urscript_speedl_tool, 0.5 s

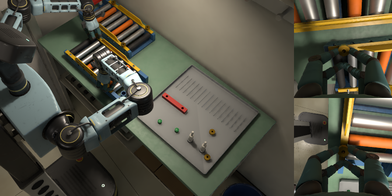R -183 1187 800, 0 100 1, 62 0 79, 17, tips 19 -16 129, 19 18 130, -19 6 125, -19 -4 125. L -286 1187 1130, 0 100 0, 63 -1 -78, 19, tips 20 20 130, 19 -15 130, -19 -5 125, -19 4 125. Base. Camera 1264, 0 85 53, 100 0 0

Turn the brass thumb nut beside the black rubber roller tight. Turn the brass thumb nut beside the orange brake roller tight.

speedl(in_tool([0.000, 0.000, 0.000, 0.00, 0.00, 0.03]), a=5) # right
rq_move(249) # right
set_thumb([0.000, -0.009, 0.008]) # right
set_index([0.000, 0.008, 0.014]) # right
set_middle([0.000, 0.008, 0.012]) # right
set_ring([0.000, -0.010, 0.012]) # right
speedl(in_tool([0.001, 0.000, 0.000, 0.00, 0.00, 0.02]), a=5) # left
rq_move(247) # left
set_thumb([0.000, 0.000, 0.000]) # left
set_index([0.000, 0.000, 0.000]) # left
set_middle([0.000, 0.000, 0.000]) # left
set_ring([0.000, 0.000, 0.000]) # left
set_base([0.000, 0.000, 0.000])
